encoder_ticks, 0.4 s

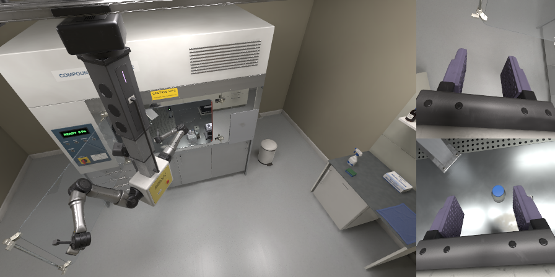R joints 4 99 -31 119 -154 60 104, 426 -597 126, 55 -55 -63, -71 -70 -1, 71. L joints 152 21 51 106 71 102 -120, 42 646 499, 62 25 -74, 38 -93 0, 50. Torso joints 360. Base. Camera -854 642 1722, 32 -64 -69, -90 -43 -2
2090,3177,1692,3403,292,2726,3236,71,3780,2287,2624,3251,2859,3208,684,50,360,0,0,2048

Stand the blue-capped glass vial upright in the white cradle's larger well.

2095,3190,1675,3383,287,2729,3257,71,3779,2287,2624,3251,2859,3208,684,50,360,0,0,2048
